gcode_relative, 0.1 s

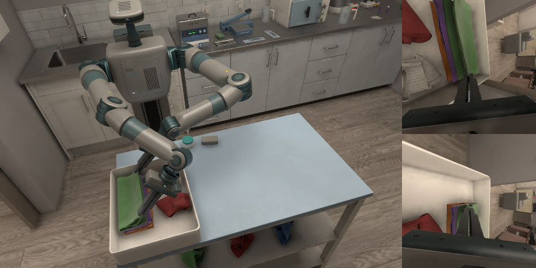R 787 -104 940, 15 -68 -72, -15 -73 66, 4. L 574 -105 940, -1 -68 -73, 0 -73 68, 5. Base. Camera 1361 31 1761, -74 15 -66, 26 96 -7

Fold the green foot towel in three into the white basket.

T1 G91 G1 X0.3 Y2.0 Z-4.5 A-0.4 B-0.2 C-0.2 S0.0
T2 G91 G1 X0.1 Y1.9 Z-4.7 A-0.2 B-0.1 C0.0 S6.4
